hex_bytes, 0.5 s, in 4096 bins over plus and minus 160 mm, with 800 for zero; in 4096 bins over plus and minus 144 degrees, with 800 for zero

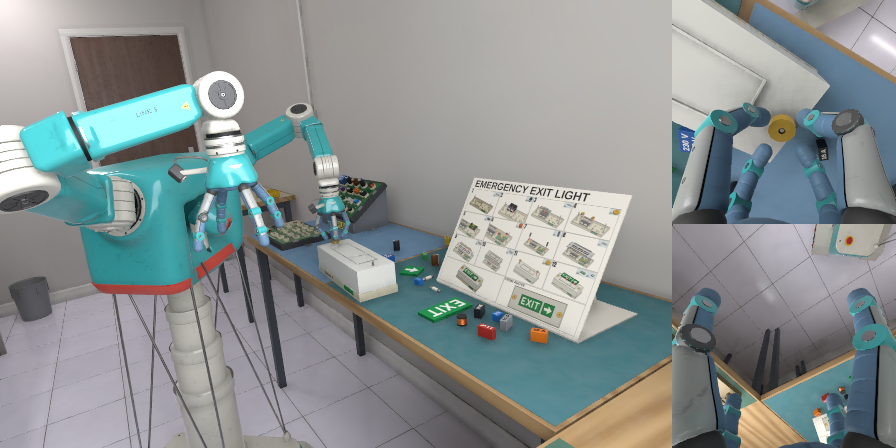R -175 174 699, 1 100 1, 77 -1 63, 126, tips 0 -73 123, 72 0 123, 0 72 123, -72 0 123. L -49 376 1344, -1 100 0, -99 -1 -17, 35, tips 0 24 123, 25 0 123, 0 -25 123, -24 0 123. Base. Camera 486, -3 25 97, 99 11 0

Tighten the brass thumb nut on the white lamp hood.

8008008008008008000008008008008008008008008008008008008007FE7FF8A17FE8006F8B938008008007F3800800800800800800800800800800800
